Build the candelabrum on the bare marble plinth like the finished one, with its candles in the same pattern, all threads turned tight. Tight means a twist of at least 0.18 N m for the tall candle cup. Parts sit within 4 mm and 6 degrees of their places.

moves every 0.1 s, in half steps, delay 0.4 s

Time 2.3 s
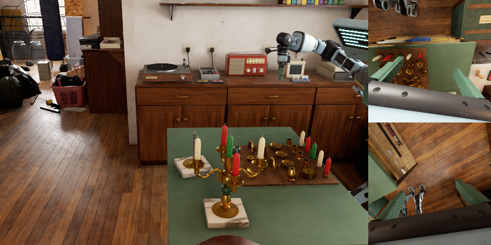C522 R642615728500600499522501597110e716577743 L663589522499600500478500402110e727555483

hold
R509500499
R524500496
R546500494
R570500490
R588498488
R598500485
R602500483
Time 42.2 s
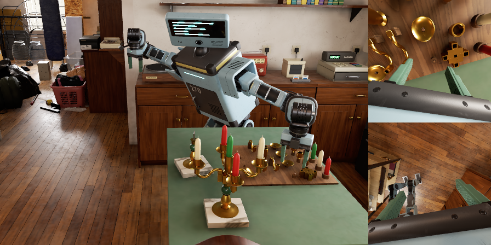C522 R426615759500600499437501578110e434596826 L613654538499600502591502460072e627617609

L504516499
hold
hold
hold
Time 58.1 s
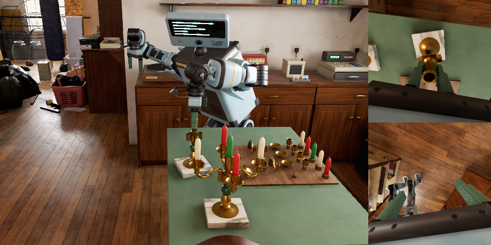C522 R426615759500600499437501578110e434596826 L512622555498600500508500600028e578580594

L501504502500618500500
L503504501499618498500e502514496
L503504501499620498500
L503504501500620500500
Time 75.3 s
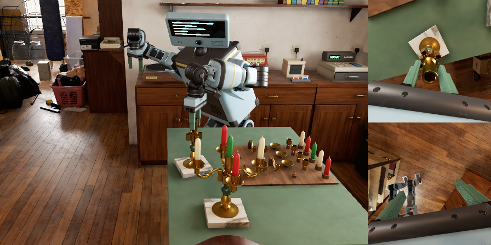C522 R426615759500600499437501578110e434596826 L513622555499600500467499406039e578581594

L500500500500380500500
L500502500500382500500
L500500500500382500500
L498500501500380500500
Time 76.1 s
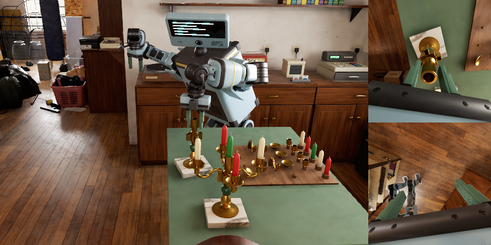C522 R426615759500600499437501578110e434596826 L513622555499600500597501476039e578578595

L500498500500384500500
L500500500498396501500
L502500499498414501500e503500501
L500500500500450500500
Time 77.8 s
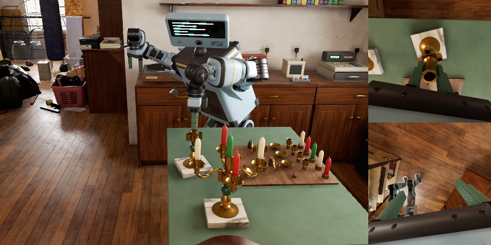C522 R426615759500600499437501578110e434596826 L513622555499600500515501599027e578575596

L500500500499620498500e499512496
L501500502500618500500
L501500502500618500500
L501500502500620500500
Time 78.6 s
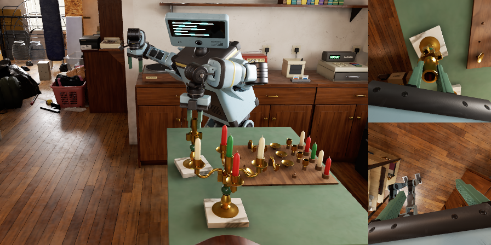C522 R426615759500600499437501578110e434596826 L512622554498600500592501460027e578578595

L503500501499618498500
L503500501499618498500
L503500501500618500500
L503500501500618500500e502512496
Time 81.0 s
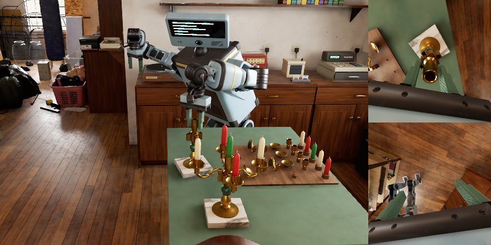C522 R426615759500600499437501578110e434596826 L513622555499600500412499548039e578583593

L500500500500384500500
L501500502500382500500e503500501
L501500502500382500500
L500502500500382500500
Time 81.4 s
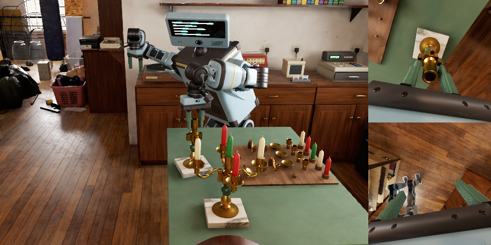C522 R426615759500600499437501578110e434596826 L513622554499600500409499458039e578582594

L500500500500384500500
L500500500500382500500
L500500500501382502500
L500500500501382502500e500498500
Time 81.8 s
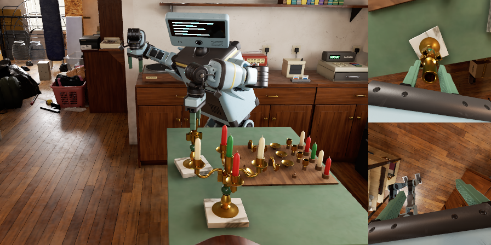C522 R426615759500600499437501578110e434596826 L513622555499600500464499407039e579581594

L500500500500382500500
L500500500500384500500
L498498501500384500500
L500500500500382500500
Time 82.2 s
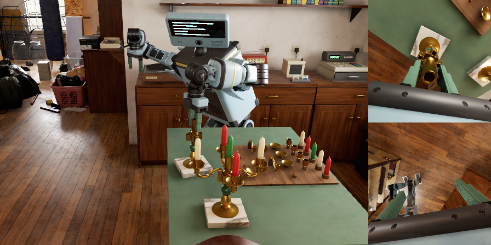C522 R426615759500600499437501578110e434596826 L513622555498600500559501419039e579579595

L500500500500382500500e501498502
L500500500501382502500
L500502500500384500500
L500500500500382500500
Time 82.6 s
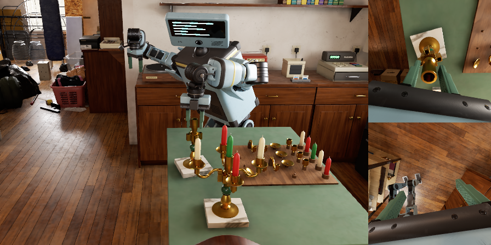C522 R426615759500600499437501578110e434596826 L513622555499600500600501493039e578578595

L500498500500386500500
L500500500500398500500
L500500500500416500500
L500500500500450500500
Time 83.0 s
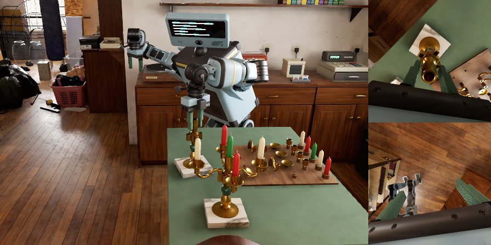C522 R426615759500600499437501578110e434596826 L513622555499600500569501573039e578577596

L500500500498482501461
hold
hold
L500500500
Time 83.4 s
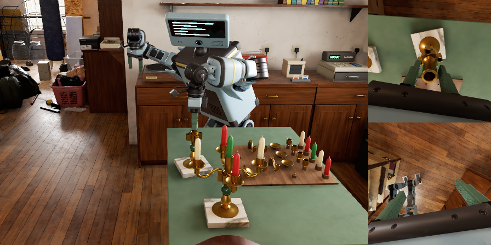C522 R426615759500600499437501578110e434596826 L513622555499600500506500600039e578574597

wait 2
L502500499500524500500
L503500501500552500500e504512495
L503500501500582500500
L503500501500606500500
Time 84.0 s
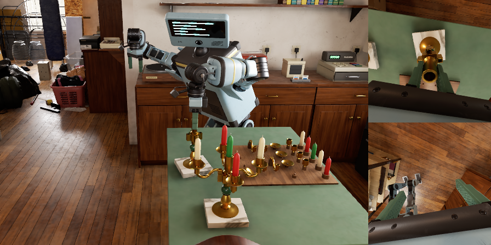C522 R426615759500600499437501578110e434596826 L513622555498600499503501600027e578574597

L503500501500616500500
L503500501499618498500
L503500501499618498500
L503500501499618498500
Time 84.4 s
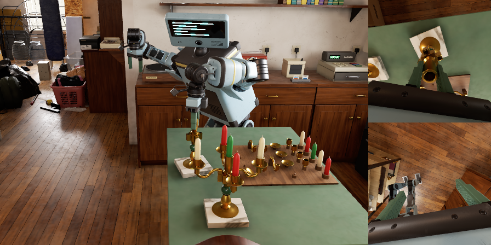C522 R426615759500600499437501578110e434596826 L513622555498600499538501593027e578576596

L503500501500618500500e501514494
L503500501500618500500
L503500501500618500500
L503500501499618498500
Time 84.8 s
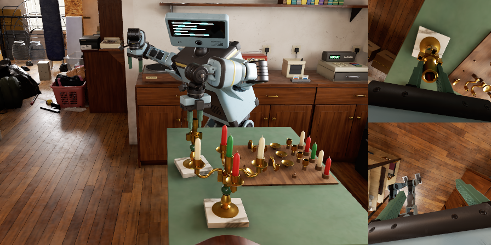C522 R426615759500600499437501578110e434596826 L512622554498600500595502530027e578577596

L503500501499616498500
L503500501499616498500
L503500501499618498500e502512496
L503500501499618498500
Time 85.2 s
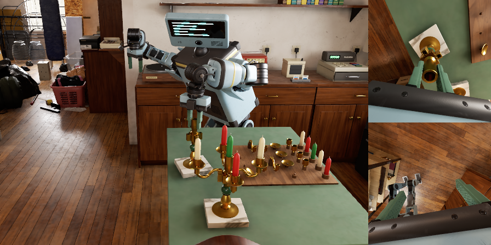C522 R426615759500600499437501578110e434596826 L512622554498600500584501446027e578579595

L503500501499618498500
L503500501499618498500
L503500501499618498500
L503500501499618498500
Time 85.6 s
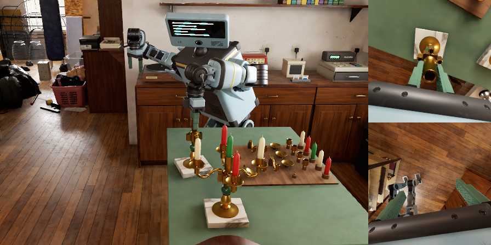C522 R426615759500600499437501578110e434596826 L512622555498600500512500401027e578580594

L503500501500618500500e503510498
L501500502500620500500
L501502502500620500500
L502500503500616500500
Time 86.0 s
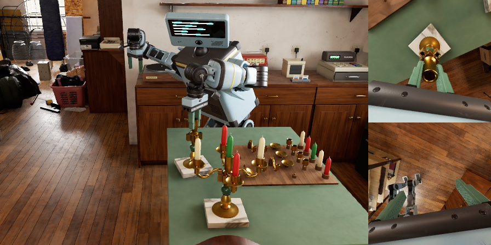C522 R426615759500600499437501578110e434596826 L512622555499600500432499427028e578581594

L503500501500604500500
L502500499500586500500e501510497
L502500499500550500500
L502502499500518500500
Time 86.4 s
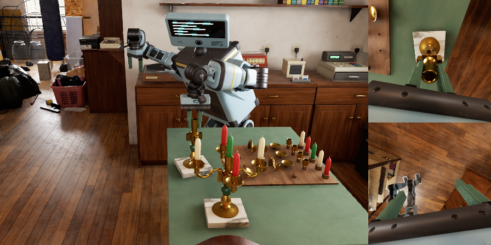C522 R426615759500600499437501578110e434596826 L512622555499600500400499506028e578583594

hold
hold
L502502499500500500515
hold
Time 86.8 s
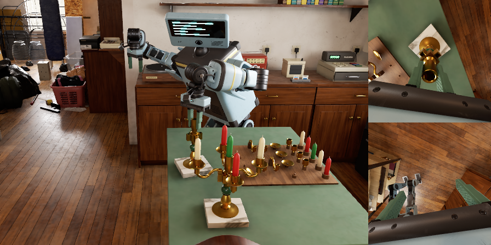C522 R426615759500600499437501578110e434596826 L513622555499600500422499562027e578584593

hold
hold
hold
hold
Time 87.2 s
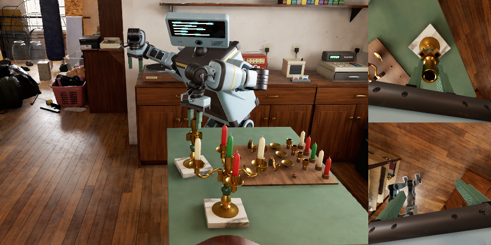C522 R426615759500600499437501578110e434596826 L513622555498600500422499563028e578584593

L512496514
L524492530
L542490542500498500500
L557496544500494500500
L575514530500484500500
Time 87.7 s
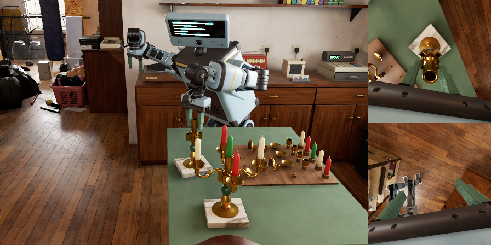C522 R426615759500600499437501578110e434596826 L513623555499600500422499563042e579584593

L589532511502474499500
L595544495502468499500
L594548490501466502484
L593550489500466500500
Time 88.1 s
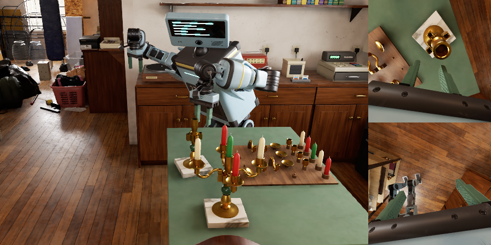C522 R426615759500600499437501578110e434596826 L523621563498600499420499560042e590585594

L595550488502466499500
L595548488502468499500
L595548488500468500500
L595550488500466500500
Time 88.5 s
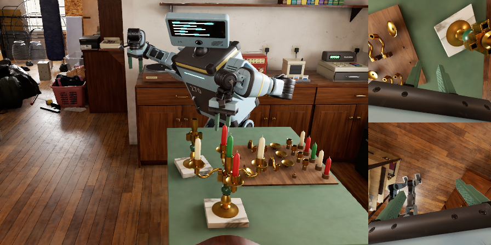C522 R426615759500600499437501578110e434596826 L544631563498600499408499539027e608594598

L593548489500466500500
L584546490500470500500e544536538
L571542491499474498500e533526531
L544536495501484497500e522514522
